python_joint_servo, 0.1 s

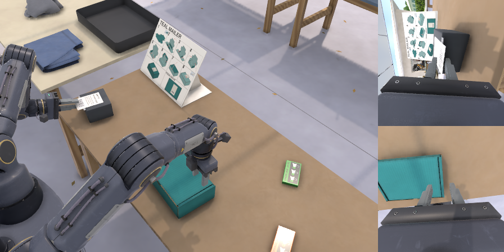R joints -10 52 1 73 -23 62 24, 576 -118 167, 0 0 -100, -1 -100 0, 40. L joints 48 59 -37 93 -69 -91 -69, 406 557 80, 96 -14 -26, -26 4 -97, 18. Torso joints 576. Base. Camera 153 -660 1098, 40 58 -71, 82 -58 0
right.servo_j([-0.182, 0.905, 0.016, 1.266, -0.407, 1.076, 0.412])
right.gripper.move(0.040)
left.servo_j([0.839, 1.022, -0.647, 1.618, -1.197, -1.584, -1.197])
left.gripper.move(0.018)
torso.move(0.576)
base.move(0.000, 0.000, 0.000)

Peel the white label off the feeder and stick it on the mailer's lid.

right.servo_j([-0.182, 0.907, 0.016, 1.264, -0.407, 1.077, 0.412])
left.servo_j([0.839, 1.024, -0.646, 1.615, -1.196, -1.583, -1.196])
left.gripper.move(0.001)
